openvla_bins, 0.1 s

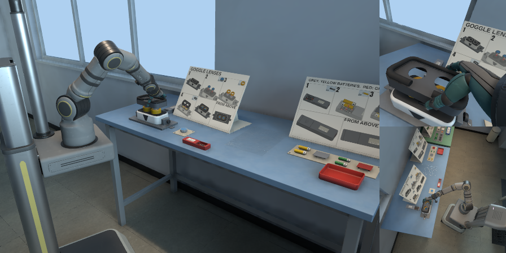R -188 -128 1617, -32 64 69, 69 -35 64, 81, tips 14 -5 104, 18 92 102, 4 91 103. Base. Camera 586, -2 -93 -37

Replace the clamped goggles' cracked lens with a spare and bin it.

128 128 128 128 128 128 216 128 128 128 128 126 128 128 128 128 128 128 128
